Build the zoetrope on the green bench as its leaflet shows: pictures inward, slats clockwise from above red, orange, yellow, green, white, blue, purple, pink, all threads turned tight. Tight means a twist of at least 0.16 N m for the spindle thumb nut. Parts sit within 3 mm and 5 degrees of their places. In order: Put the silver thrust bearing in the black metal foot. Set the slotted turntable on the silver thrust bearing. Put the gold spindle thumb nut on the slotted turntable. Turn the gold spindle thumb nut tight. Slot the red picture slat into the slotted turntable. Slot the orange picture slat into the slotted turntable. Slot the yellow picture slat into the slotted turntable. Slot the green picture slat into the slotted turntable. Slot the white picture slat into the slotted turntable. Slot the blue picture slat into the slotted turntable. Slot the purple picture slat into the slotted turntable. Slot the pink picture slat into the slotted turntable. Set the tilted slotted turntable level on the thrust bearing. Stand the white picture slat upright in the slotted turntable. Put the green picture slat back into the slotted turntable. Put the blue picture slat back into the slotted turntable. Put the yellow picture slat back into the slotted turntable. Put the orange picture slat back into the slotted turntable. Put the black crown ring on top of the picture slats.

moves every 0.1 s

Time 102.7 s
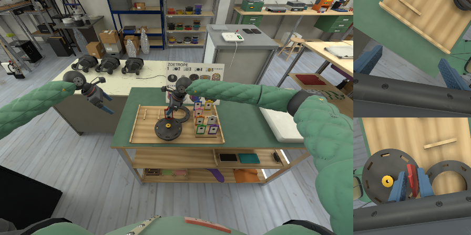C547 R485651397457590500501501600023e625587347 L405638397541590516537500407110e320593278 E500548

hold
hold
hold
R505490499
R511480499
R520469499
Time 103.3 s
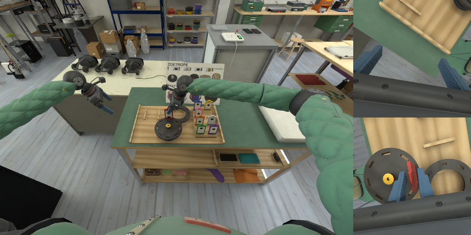C547 R487647397457590500501500600023e627585346 L405638398541590516537500407110e320593278 E500548

R528466497500500500506
R541477496
R549495495
R554506494
R556508495500500499500e533498474
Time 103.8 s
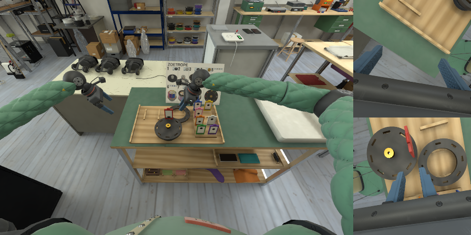C547 R508640396457590500501500600029e644581336 L405637398541590516537500407110e320593278 E500548

R555510495e531497474
R553513495e529500473
R546520494e521506477
R536526496e514507483
R522532497e504512491
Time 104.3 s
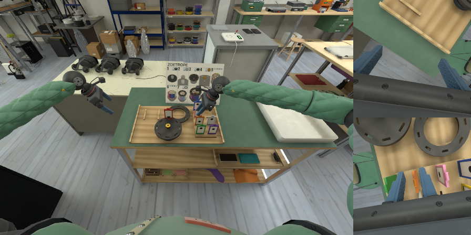C547 R532649394458591500501500600029e658581322 L404637398541590516537500407110e319593278 E500548

R509534498
R502530499
R501522499
R501510499
hold
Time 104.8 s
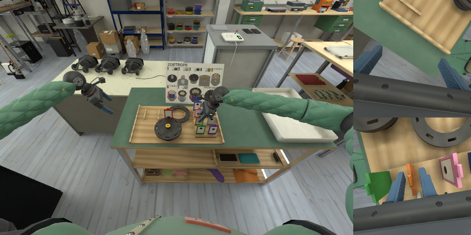C547 R534663394458591500501501600029e658586320 L404638398541590516537500407110e319593278 E500548

hold
R502499499
hold
hold
R501499500500499500472
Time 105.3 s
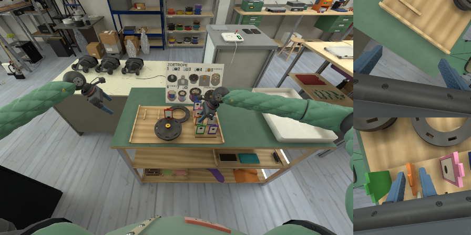C547 R534663394458591500501500600029e658586321 L404638398541590516537500407110e319593278 E500548

hold
hold
hold
hold
hold
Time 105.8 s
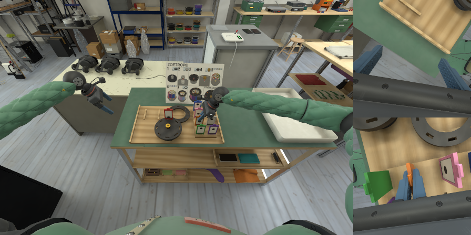C547 R534663394458591500500500600006e658586321 L404638398541590516537500407110e319593278 E500548

R501497499
R500489499501501500500
R499479499
R496467500500504500500
R492459502500508500500
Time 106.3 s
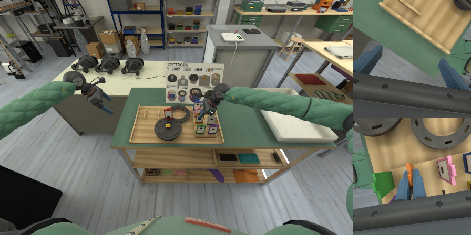C547 R533656395458591501503500600006e659584321 L404638398541590516537500407110e319593278 E500548

R485463504500513500500e493487513
R480473505500516500500
R477483506500519500500
R478492506500520500500
R478496505500520501500
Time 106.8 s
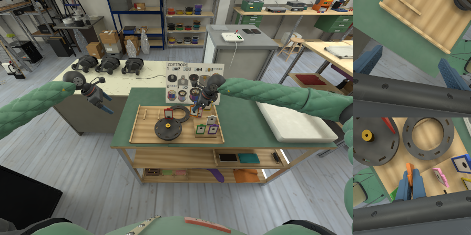C547 R523643398460591513532500595006e654580327 L404638398541590516537500407110e320593278 E500548

R478496505501520501500
R478496505501519500500
R478496505500519500500
R475496502500520500500
R473498498501519500500
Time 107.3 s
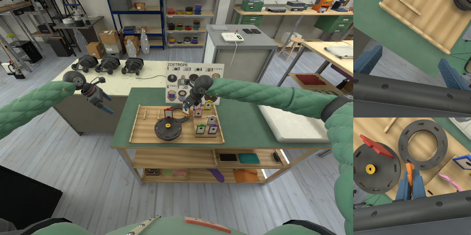C547 R511642401467591526563501578006e645584334 L404638398541590516537500407110e319593278 E500548

R472500490501513500500
R474502483500507500500e476508515
R480504482
R488506486
R494509491
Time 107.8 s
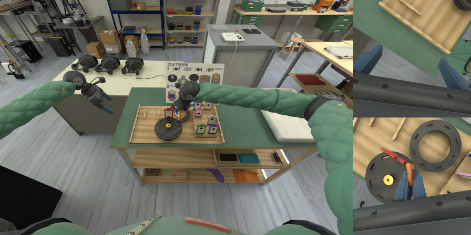C547 R499644394471591531573500569006e636588340 L405638398541590516537500407110e320593278 E500548

R498509496
hold
R501501499
hold
hold
R501499498
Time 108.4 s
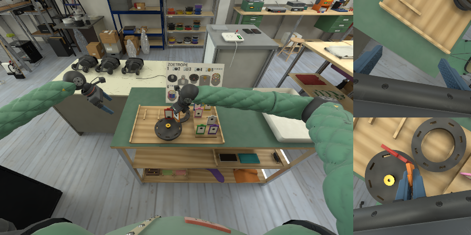C547 R498647394471591531573500569006e635590340 L405638398541590516537500407110e320593278 E500548

R502500497
R502502498
R501504498
R501505499
R501505499
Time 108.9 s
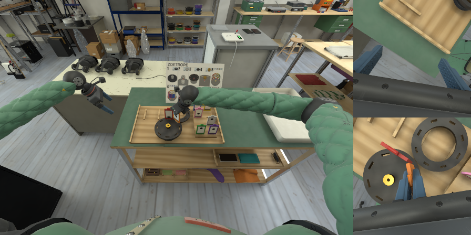C547 R498649393471591531573500569006e635591339 L405638398541590516537500407110e320593278 E500548

R501505499
hold
R501500499
hold
hold
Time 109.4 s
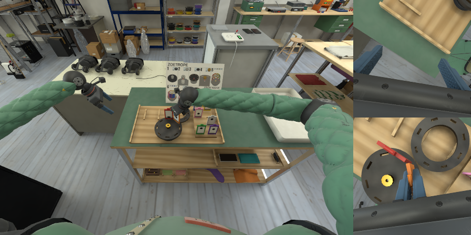C547 R498650393471591530573500569006e635592339 L405638398541590516537500407110e320593278 E500548

hold
R498498501501493500500
R494498504501486500500
R491498505500482500500
R491499505500481500500
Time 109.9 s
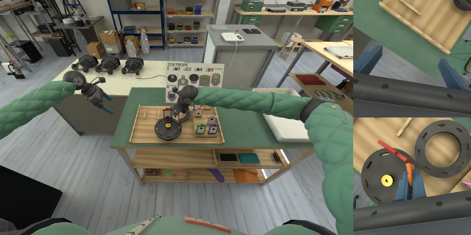C547 R496650395467591526561500580006e634590340 L405638398541590516537500407110e320593278 E500548

R490499504500481501500e490493509
R490498503500481501500
R490498502500481500500
R490499501500480500500
R490499501500480500500
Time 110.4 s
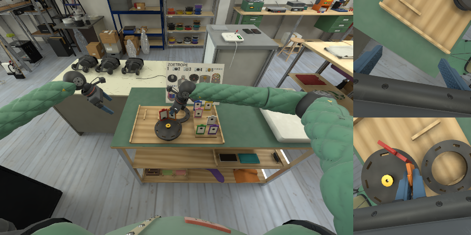C547 R490651397460591513530500596006e630587344 L405638398541590516537500407110e320593278 E500548

R489499500500480501500
R490499499500483501500
R492499499500485500517
R495498498500490500500
hold
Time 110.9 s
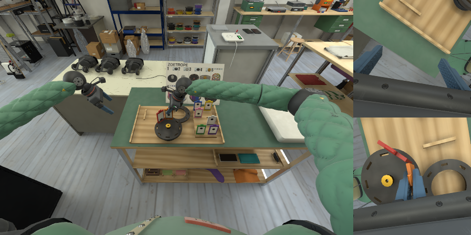C547 R485651397457590500501500600009e625586347 L405638397541590516537500407110e320593278 E500548

hold
hold
hold
hold
hold
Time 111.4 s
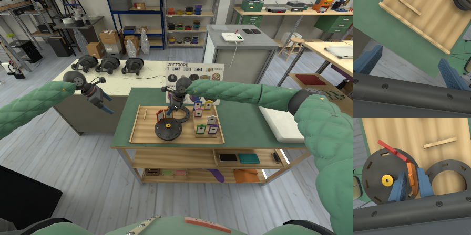C547 R485651397457590500501500600023e625586347 L405638398541590516537500407110e320593278 E500548

R505490499
R511479499
R520468501
R527466504500500500506
R539475512e521486491
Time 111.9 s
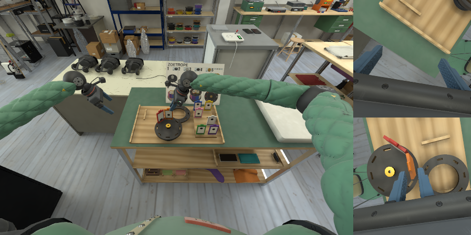C547 R493640398457590500501500600023e632581345 L405638397541590516537500407110e320593278 E500548

R546492519500500501500e521493488
R550503524
R550505525500500501500
R551506526
R550505525500500501500
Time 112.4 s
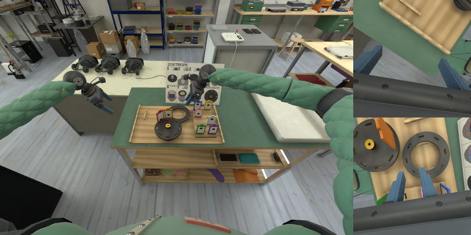C547 R517640411456590500501500600029e644579336 L405638398541590516537500407110e320593278 E500548

R550505524
R551505524500500501500
R550506524
R549510523e505502495
R545517520
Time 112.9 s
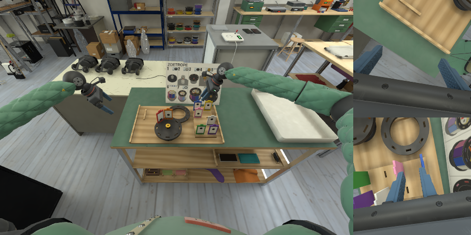C547 R543644424455589500501500600029e652579329 L404638398541590516537500407110e319593278 E500548

R537522516
R524530510
R510533504
R502531499
R501521499
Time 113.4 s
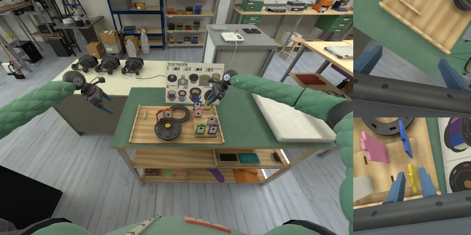C547 R553659429455589500501501600029e651585328 L404637398541590516537500407110e319593278 E500548

R501511499
hold
hold
hold
hold
R501499499500500501472
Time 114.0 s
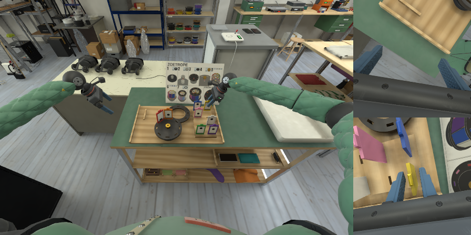C547 R553663429455589500501500600029e651586328 L404637398541590516537500407110e319593278 E500548

hold
hold
hold
hold
hold
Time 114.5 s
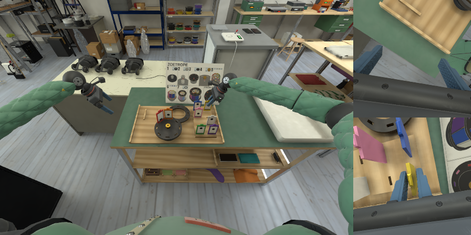C547 R553663429454589500501500600008e651586327 L404637398541590516537500407110e319593278 E500548

hold
hold
R501497499
R501489499
R501479499501501500500
R501467499501502500500
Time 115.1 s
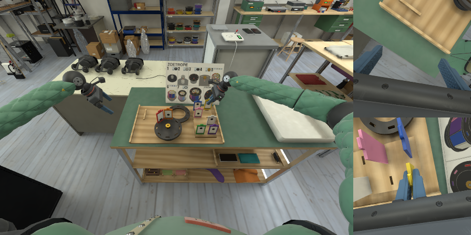C547 R553659429454589501501500600006e652585327 L404638398541590516537500407110e319593278 E500548

R501457498500503500500e501483505
R501448499499504500500e502478505
R499445498500506500500
R491450494500509500500
R480459488500512500500
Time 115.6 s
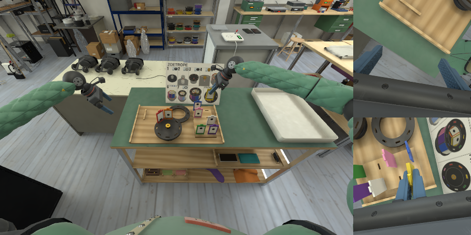C547 R552635428455589505511500599006e656574326 L404638398541590516537500407110e319593278 E500548

R467476480500515500500
R460491476500518500500
R455501473500519500500
R456505473500519501500
R456509472500519501500e482505516
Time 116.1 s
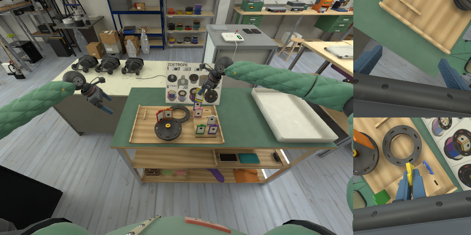C547 R531630417459589519541500591006e654572329 L404638398541590516537500407110e319593278 E500548

R459513473500519500500e479510517
R458517474500519500500e475515519
R460521474500518500500
R464519475500514500500
R469514476500510500500
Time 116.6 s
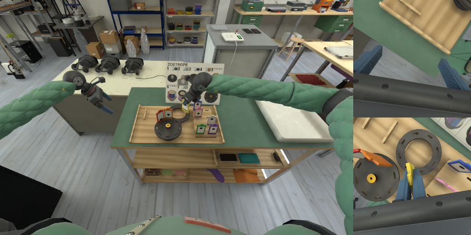C547 R510639404467589531567500574006e644579337 L405637398541590516537500407110e320593278 E500548

R474510477500506500500
R477507477500503500500
R483506481
R489507486
R494508492e492505504
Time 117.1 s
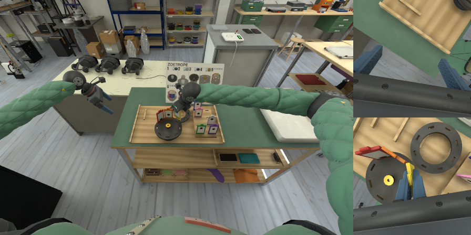C547 R499644394469589532572500570006e637585340 L405637398541590516537500407110e320593278 E500548

R498508497
R501504499
hold
hold
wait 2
R501499499
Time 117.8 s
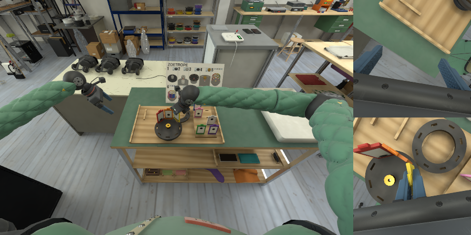C547 R498647394469589532572500570006e636586340 L405638398541590516537500407110e320593278 E500548

R501500499500500501500
R501501499
R501502499
R501504499
R500505499
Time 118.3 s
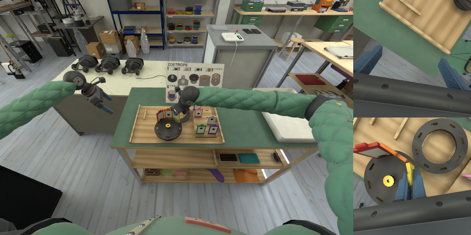C547 R498649394468589532572500570006e636587340 L405638398541590516537500407110e320593278 E500548

R501505499
R501503498
R501501498
hold
R501499499
hold
R500499500500498500500
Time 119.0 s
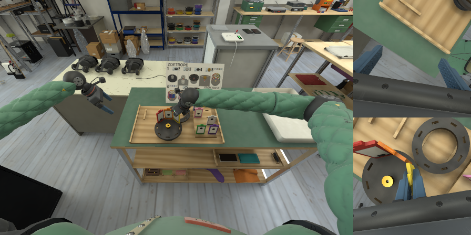C547 R498650394468589532572500570006e636588340 L405638398541590516537500407110e320593278 E500548

R497498502501492500500
R494498504501486501500
R492499505500482501500
R491499504500481500500e490491510
R490498503500481500500
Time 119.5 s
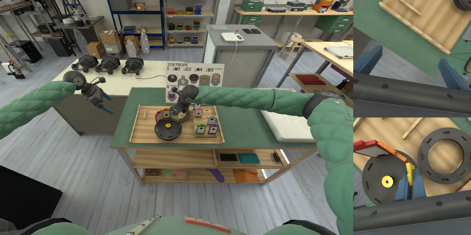C547 R494651396461589524553500585006e635585342 L405638398541590516537500407110e320593278 E500548

R490498503500481500500
R490499502500481500500
R489498501500481501500
R490498500500481501500
R490499500500481500500
